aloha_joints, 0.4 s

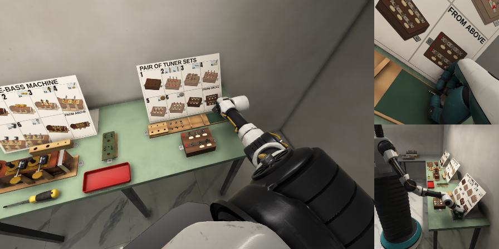R joints 15 37 53 36 -31 1, 465 -606 12, 11 -5 -99, 91 -39 12, 4, tips 18 33 106, 18 61 108, 6 43 74, -10 40 66, -22 39 59. Torso joints 451. Base. Head -38 52. Camera 51 -53 747, 49 -38 -79, -62 -79 0
[0.261, 0.653, 0.918, 0.631, -0.538, 0.025, 0.04, 0.018, 0.033, 0.106, 0.018, 0.061, 0.108, 0.006, 0.043, 0.074, -0.010, 0.040, 0.066, -0.022, 0.039, 0.059, 0.451, 0.000, 0.000, 0.000, -0.666, 0.899]

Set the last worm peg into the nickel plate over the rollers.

[0.290, 0.642, 0.863, 0.668, -0.517, -0.042, 0.04, 0.018, 0.033, 0.107, 0.018, 0.061, 0.107, 0.006, 0.043, 0.075, -0.010, 0.040, 0.065, -0.021, 0.039, 0.059, 0.451, 0.000, 0.000, 0.000, -0.666, 0.899]
